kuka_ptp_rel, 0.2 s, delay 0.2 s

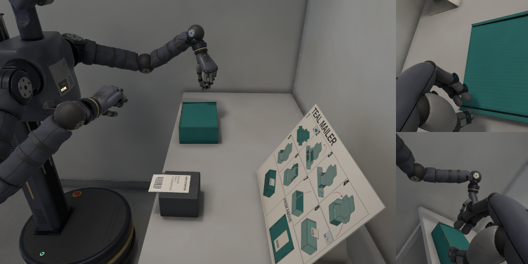R joints 0 53 16 135 117 -59 -34, 362 -165 979, 18 65 -74, 26 69 67, 26, tips 15 26 124, 24 67 125, 6 67 126, -10 40 66, -21 39 60. L joints 66 27 -32 74 64 -98 -25, 633 203 912, -9 11 -99, -59 80 14, 10, tips 15 -34 124, 24 -60 125, 6 -60 125, -10 -39 65, -21 -39 59. Torso joints 569. Base. Camera 663 -998 1380, -4 86 -51, 100 4 -1

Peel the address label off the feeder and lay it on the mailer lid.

R: PTP_REL {A1 -6.15, A2 -4.75, A3 6.07, A4 -1.93, A5 -6.20, A6 3.18, A7 1.83}
R: GRIP(25.7)
L: PTP_REL {A1 0.05, A2 -0.09, A3 -0.05, A4 -0.29, A5 -0.04, A6 0.08, A7 -0.14}
L: GRIP(11.4)
